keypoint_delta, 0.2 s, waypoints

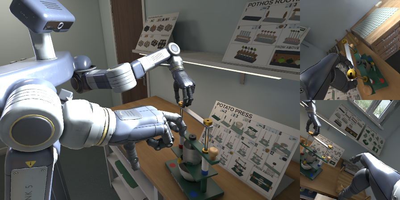R 2 235 329, 35 90 26, 81 -43 39, 96, tips 15 -12 123, 24 105 124, 7 106 126, -10 40 66, -21 39 60. L 124 323 773, -1 100 0, -45 0 89, 36, tips 17 -21 125, 24 -72 125, 6 -72 125, -10 -41 60, -22 -40 54. Base. Camera 675, -2 37 93, 100 6 0

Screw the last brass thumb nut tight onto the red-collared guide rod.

R501500500503498502495502499t500500500i500500500m500500500r500500499l500500500 L501500500487499497510499501t499500500i500500500m500500500r500500504l500500503 B500500500
